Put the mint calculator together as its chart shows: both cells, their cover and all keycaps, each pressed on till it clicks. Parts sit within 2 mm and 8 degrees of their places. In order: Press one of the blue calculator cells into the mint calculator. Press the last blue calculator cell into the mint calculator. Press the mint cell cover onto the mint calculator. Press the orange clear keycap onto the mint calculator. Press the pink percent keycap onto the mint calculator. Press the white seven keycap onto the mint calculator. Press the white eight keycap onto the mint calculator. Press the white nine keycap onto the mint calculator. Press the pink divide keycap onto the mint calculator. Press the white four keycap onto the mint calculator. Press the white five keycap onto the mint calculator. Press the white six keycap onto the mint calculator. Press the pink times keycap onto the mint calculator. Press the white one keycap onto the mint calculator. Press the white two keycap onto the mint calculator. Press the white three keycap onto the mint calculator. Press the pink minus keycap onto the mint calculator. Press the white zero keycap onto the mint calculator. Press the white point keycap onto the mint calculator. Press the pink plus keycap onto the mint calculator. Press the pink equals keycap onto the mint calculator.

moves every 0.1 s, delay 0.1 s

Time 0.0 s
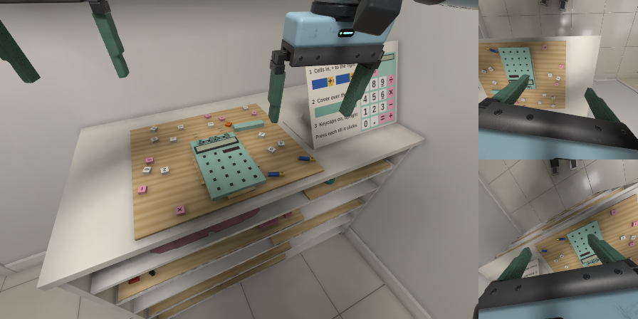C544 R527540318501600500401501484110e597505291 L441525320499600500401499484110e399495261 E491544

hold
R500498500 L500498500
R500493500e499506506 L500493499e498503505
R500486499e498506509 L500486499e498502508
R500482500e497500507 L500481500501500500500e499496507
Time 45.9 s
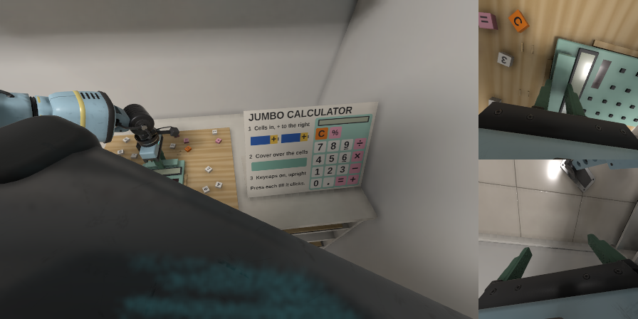C552 R576746196500600500455501589110e579618174 L425646359500600500511500401026e380549313 E526552

hold
hold
hold
L500496500
L500492500
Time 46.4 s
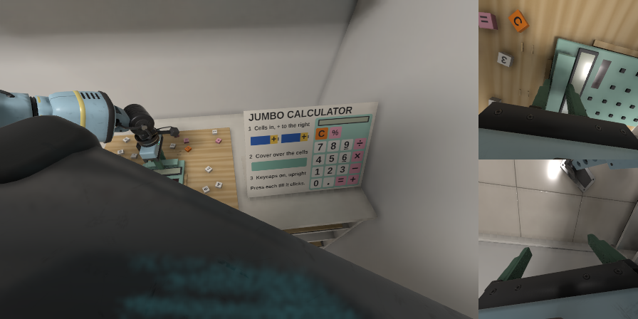C552 R576746196500600500455501589110e580618174 L425646359500600500511500401031e380549312 E526552

L502489503500502500500
L506490506500506500507
L514493516500516500500
L523497527500527500500
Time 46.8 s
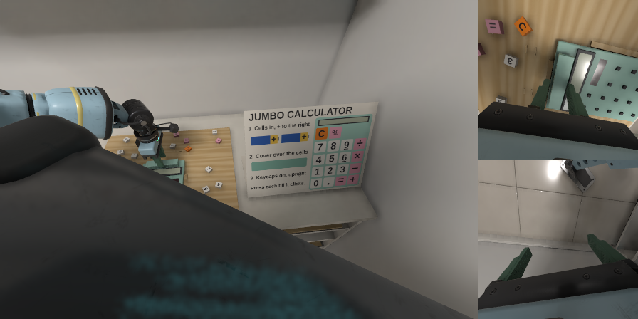C552 R576746196500600500455501589110e580618174 L426642360500600500507500400038e380548313 E526552

L529500535501535500500
L531502537501537500500
L528505532500533500500
L522508526500527501500
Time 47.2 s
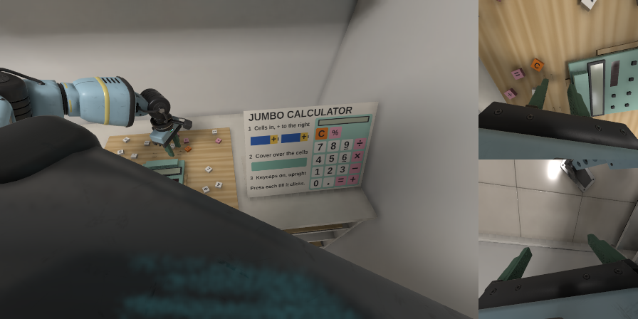C552 R576746196500600499455501589110e579618174 L439642376501600500456500410038e396551326 E526552

L514510517501518500500
L507510509501509500500e513503507
L502508503500504500500
L501504501
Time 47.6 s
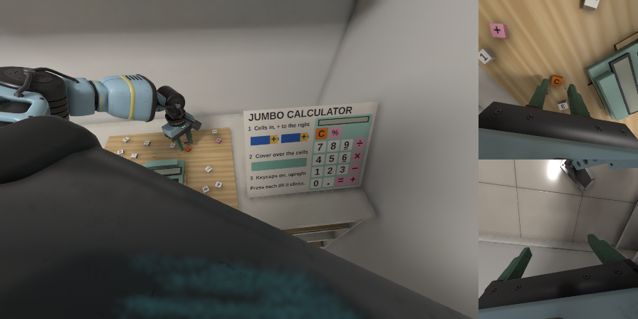C552 R576746196500600500455501589110e579618174 L444646382500600500437500422038e402553329 E526552

hold
hold
hold
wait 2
L500504500
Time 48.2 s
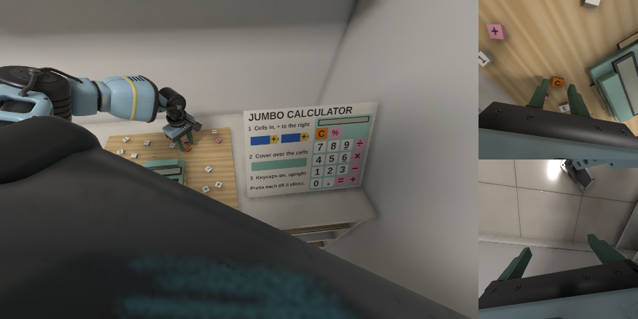C552 R576746195500600500455501589110e580618174 L444647382500600500436500423038e403553329 E526552

L501508501
L501509501
L501508501
L500507500
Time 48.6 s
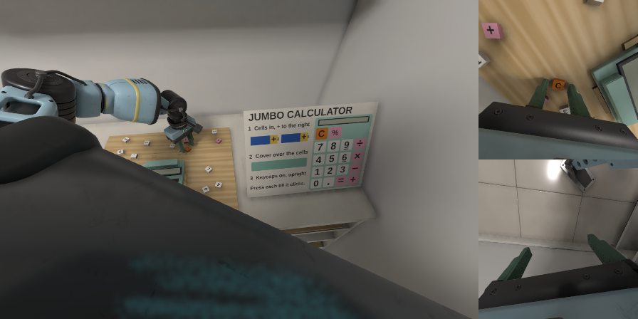C552 R576746195500600500455501589110e579618174 L444650382500600500436500423038e404555330 E526552

L500505499500500500462
hold
hold
hold
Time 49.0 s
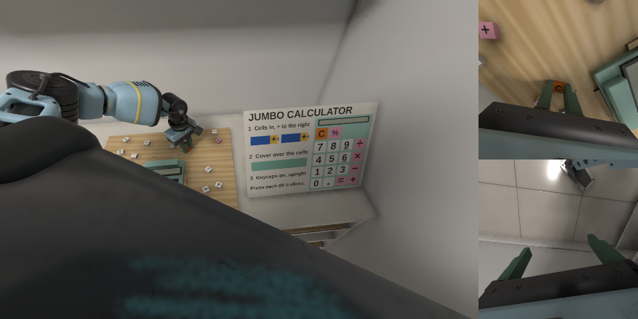C552 R576746195500600500455501589110e579618174 L444651382500600500436500423021e405556330 E526552

L500499500
L500494500
L499489500500498500500
L497482496500492500500
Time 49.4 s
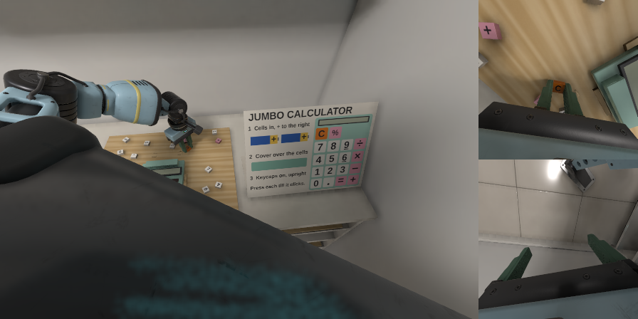C552 R576746195500600500455501589110e579618173 L444650382500600500436500423021e404555330 E526552

L493479490500485500500
L488481484500475500500
L484487479499467500500
L482493476499462500500
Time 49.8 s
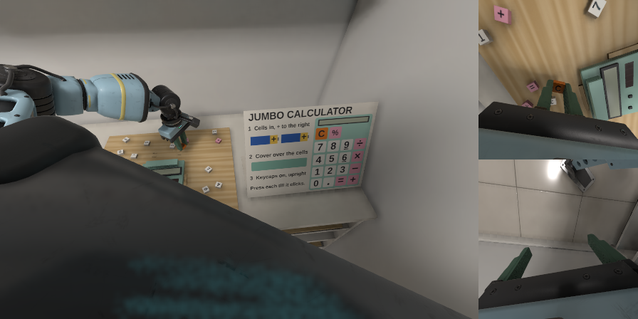C552 R576746195500600500455501589110e579618174 L441642377500600500460500408021e397551326 E526552

L482498475500460500500
L482500475500460500500e478495483
L482500475499460499500e479495482
L483500475499460499500e479497481
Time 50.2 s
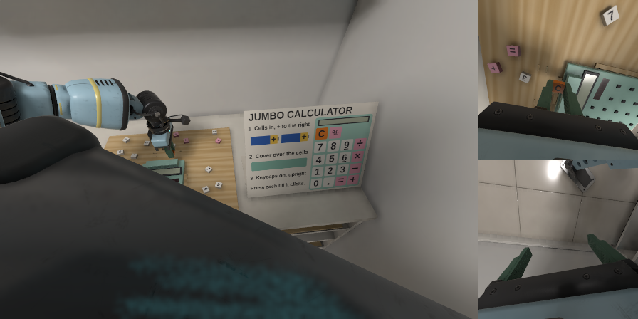C552 R576746195500600500455501589110e580618174 L433641366500600501517501402021e387549319 E526552

L482501475499460500500e480498480
L482501475499460500500
L482499476500460500500
L482500475499460500500
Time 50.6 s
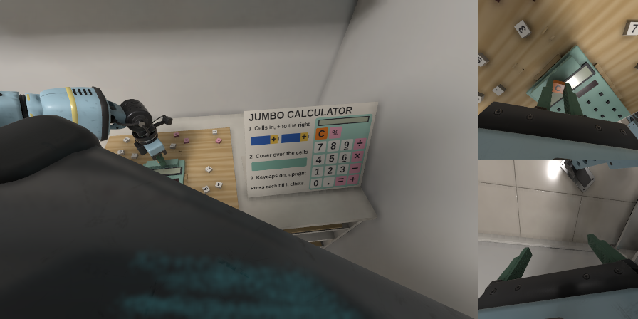C552 R576747196500600500455500589110e580618174 L425641356500600500570500428021e378548311 E526552

L482500475499460500500
L483500476499461500500
L484500478500463500500
L486502481500469500500
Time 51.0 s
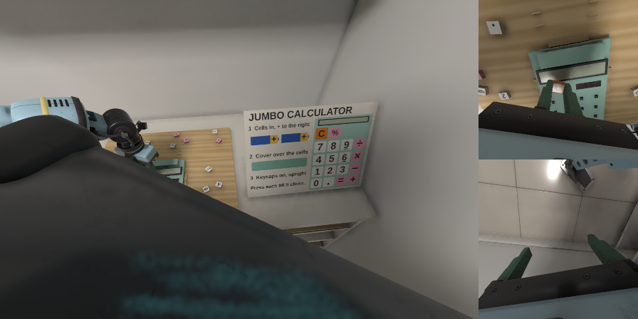C552 R576747196500600500455501589110e579618174 L418641345500600500598500479021e371547301 E526552

L489505485500476500500
L493507491499485500500
L497507496499492500500
L499506499
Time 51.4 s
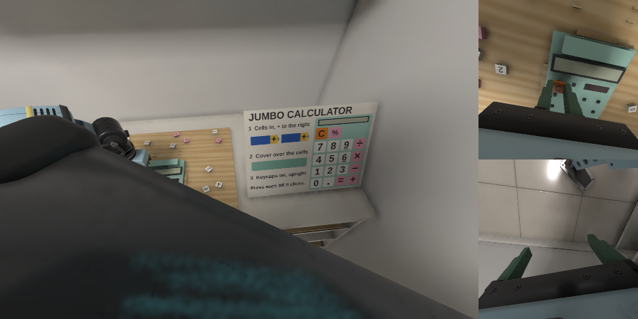C552 R576747196500600500455501589110e580618174 L414643340500600500600500510021e367546295 E526552

L500504499
hold
hold
hold
hold
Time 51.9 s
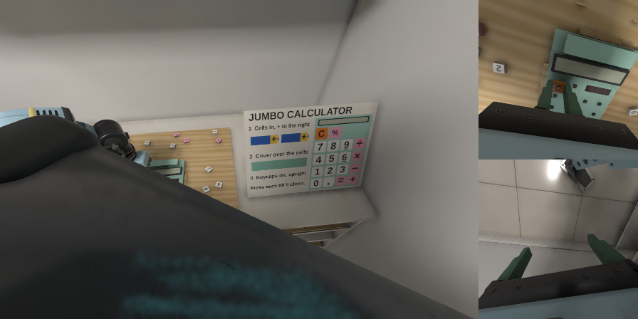C552 R576747196500600500455501589110e579618174 L414644339500600499599500511021e367547295 E526552

hold
L500503500
L500506499
L500507499500499500500
L501506500
L500507500
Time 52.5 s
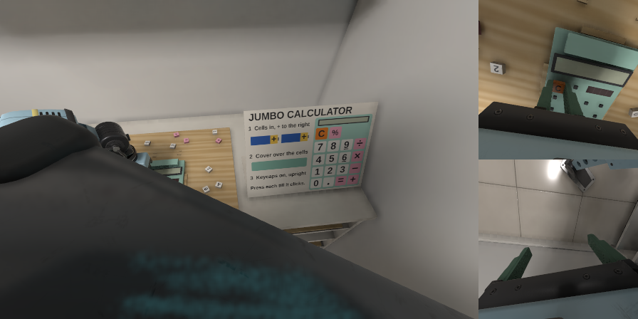C552 R576747196500600500455501589110e579618174 L414647339500600499599500512021e368547297 E526552

L500509500
L500510499
L500512499
L500508499
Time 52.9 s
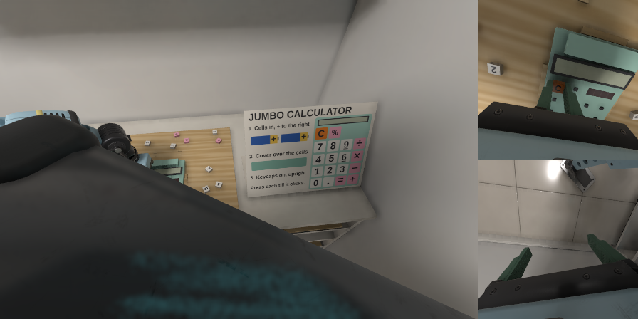C552 R576747196500600500455500589110e579618175 L414648340499600500599501512021e368547298 E526552

L500503499
hold
L500502499
hold
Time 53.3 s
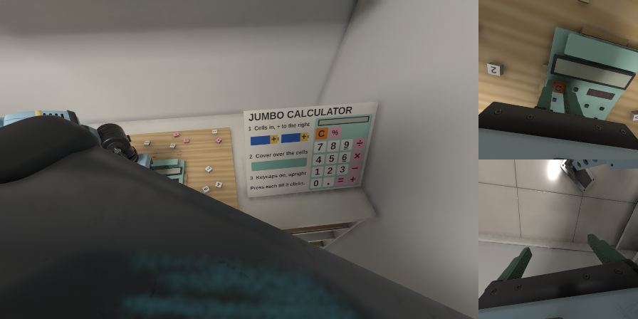C552 R576747196500600499455501589110e579618174 L414648340500600500599500512021e368547297 E526552

hold
E493493
E472478
E451461
E442455
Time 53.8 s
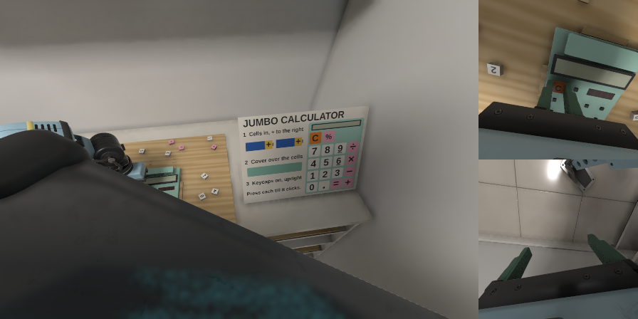C550 R578747200500600500450501587110e583619178 L408649334500600500598500518021e365548289 E523549

E456465
hold
hold
hold
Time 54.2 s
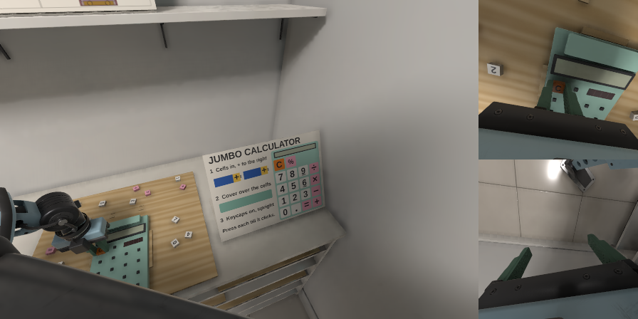C541 R582750212500600500435501576110e591621192 L391651314500600500594500535021e357551262 E512541

hold
hold
hold
L500500500500500500500
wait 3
L500500500500500500510
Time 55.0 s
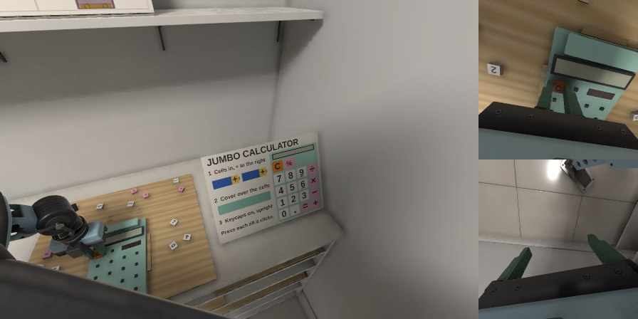C541 R582750213500600500435501576110e591622193 L390651313499600500594501535021e357551261 E512541

L500500500500500500505
hold
L500497500
L499494500
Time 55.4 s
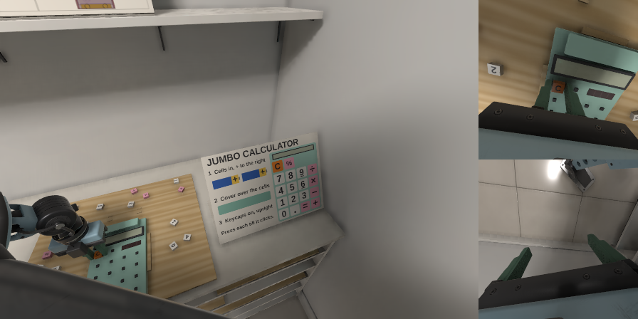C541 R582750213500600500435501576110e591622193 L390651313499600500594501535026e357551261 E512541

L493491500
L484490500500500500512
L471493500
L460498501500501500500
